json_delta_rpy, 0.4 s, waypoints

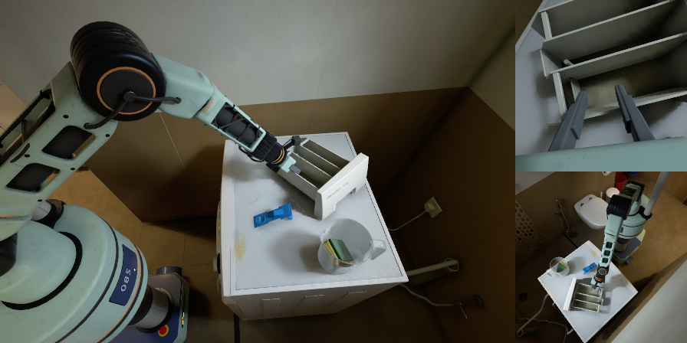R 689 291 61, 54 18 -83, 50 -85 14, 40. Camera 524 -199 733, 4 59 -81, 99 -10 -2

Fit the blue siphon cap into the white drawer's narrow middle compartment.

{"arm": {"position": {"x": -31.8, "y": -18.8, "z": 4.2}, "rotation": {"roll": 0.6, "pitch": -0.7, "yaw": 3.4}}}
